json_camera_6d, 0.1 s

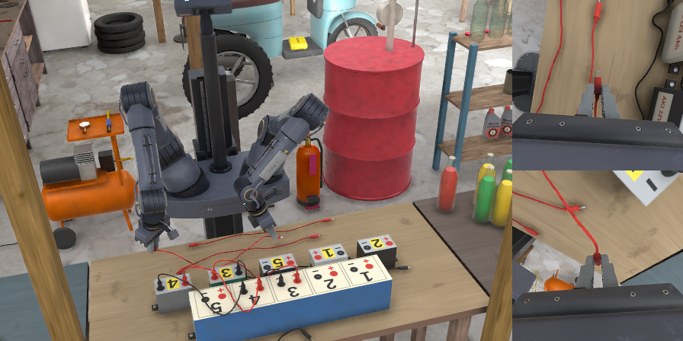R -325 241 1812, -13 69 72, -56 55 -62, 11. L 58 215 1942, 40 71 59, 34 48 -81, 11. Base. Camera 1282, -5 -85 -53
{"right": {"position": [-0.325, 0.241, 1.812], "rotation": [0.822, 0.477, -0.312, -0.556, 0.550, -0.623], "gripper": 0.011}, "left": {"position": [0.058, 0.215, 1.942], "rotation": [0.854, -0.518, 0.045, 0.336, 0.484, -0.808], "gripper": 0.011}, "base": [0.000, 0.000, 0.000]}

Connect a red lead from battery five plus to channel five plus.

{"right": {"position": [-0.306, 0.217, 1.771], "rotation": [0.870, 0.325, -0.371, -0.493, 0.586, -0.643], "gripper": 0.000}, "left": {"position": [0.066, 0.215, 1.915], "rotation": [0.909, -0.395, 0.131, 0.327, 0.484, -0.812], "gripper": 0.000}, "base": [0.000, 0.000, 0.000]}
